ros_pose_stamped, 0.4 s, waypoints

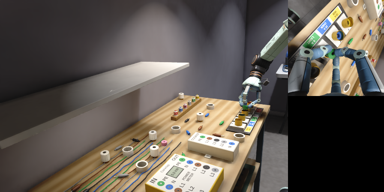R 344 -10 85, 13 63 -77, 92 20 33, 14, tips 0 -19 146, 4 2 139, -18 11 146. Base. Camera 114 1143 514, 58 -76 -30, -81 -58 -9
pose: {position: {x: 0.3437, y: -0.0097, z: 0.0847}, orientation: {x: -0.549, y: -0.763, z: -0.313, w: 0.138}}
gripper: {position: 0.0140}
thumb: {thumb_x: 0.0000, thumb_y: -0.0195, thumb_z: 0.1461}
index: {index_x: 0.0041, index_y: 0.0018, index_z: 0.1391}
middle: {middle_x: -0.0181, middle_y: 0.0108, middle_z: 0.1462}
base: {forward: 0.0000, left: 0.0000, turn_left: 0.000}

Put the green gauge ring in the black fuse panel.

pose: {position: {x: 0.3443, y: -0.0097, z: 0.0796}, orientation: {x: -0.543, y: -0.766, z: -0.322, w: 0.123}}
gripper: {position: 0.0000}
thumb: {thumb_x: 0.0010, thumb_y: -0.0066, thumb_z: 0.1401}
index: {index_x: 0.0033, index_y: 0.0022, index_z: 0.1388}
middle: {middle_x: -0.0079, middle_y: -0.0051, middle_z: 0.1385}
base: {forward: 0.0001, left: -0.0001, turn_left: 0.000}
